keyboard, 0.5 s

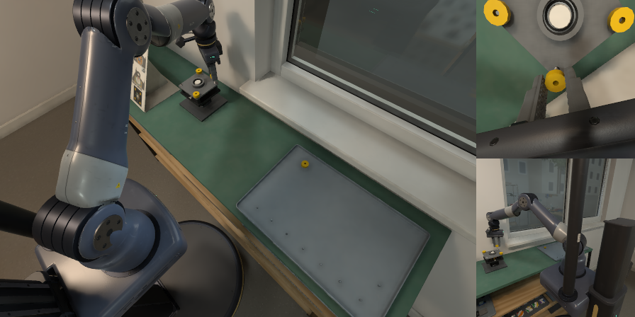R -133 544 697, 0 100 0, -35 0 94, 24. Base. Camera 691, -6 86 51, 100 7 0

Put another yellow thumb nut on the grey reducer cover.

> f18 x24
